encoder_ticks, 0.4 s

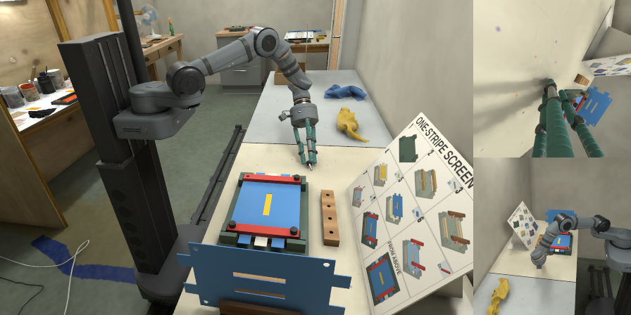R joints 11 -48 67 79 -67 76 -26, 614 27 25, 17 -68 -71, 93 -13 35, 29. Torso joints 771. Base. Camera 583 -860 572, -22 83 -52, 97 22 -7
2177,1503,2809,2950,1281,2907,1749,29,771,0,0,2048

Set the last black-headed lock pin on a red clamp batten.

2178,1506,2815,2948,1279,2905,1752,10,771,0,0,2048
